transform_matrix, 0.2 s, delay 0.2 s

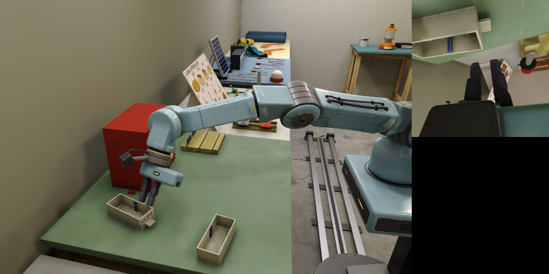R 773 350 82, 23 51 -83, -93 36 -3, 14. Base. Camera 522 917 552, 15 -88 -45, -99 -16 -1
matrix: -0.278 -0.933 0.226 0.773 -0.781 0.357 0.512 0.350 -0.559 -0.034 -0.829 0.082; gripper: 0.014
base: 0.000 0.000 0.000

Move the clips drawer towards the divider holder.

matrix: -0.308 -0.926 0.219 0.776 -0.764 0.378 0.523 0.351 -0.567 -0.006 -0.823 0.071; gripper: 0.015
